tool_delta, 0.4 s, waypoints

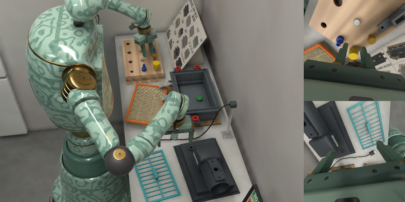R 78 1177 928, 1 100 0, -99 1 -13, 110. L -29 1278 1590, 12 98 -16, 78 0 62, 34. Base. Camera 1397, -1 72 70, 100 1 0

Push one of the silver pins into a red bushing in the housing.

R500500500500500500500 L551494524500503502500 B500500500
